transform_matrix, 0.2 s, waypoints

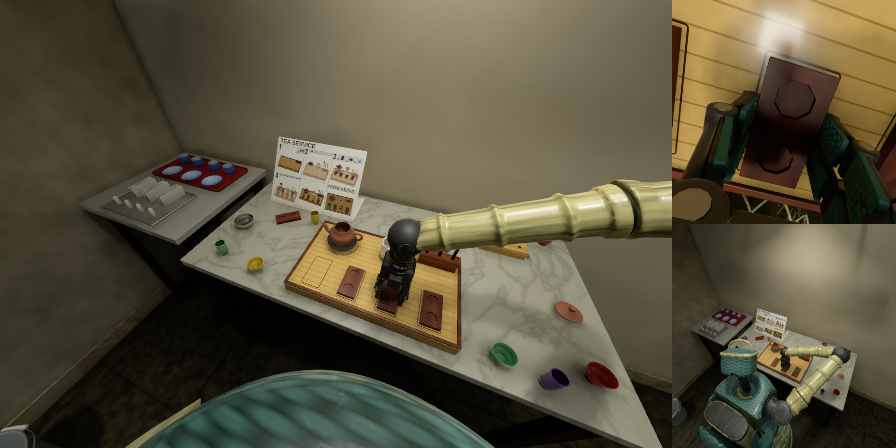R 517 16 61, 0 0 -100, 0 -100 0, 54. Base. Camera 128 31 654, 69 28 -67, 38 -93 0
matrix: 1.000 0.002 -0.002 0.517 0.002 -1.000 -0.001 0.016 -0.002 0.001 -1.000 0.061; gripper: 0.054
base: 0.000 0.000 0.000

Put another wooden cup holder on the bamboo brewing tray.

matrix: 1.000 -0.007 0.000 0.517 -0.007 -1.000 -0.001 0.016 0.000 0.001 -1.000 0.059; gripper: 0.068
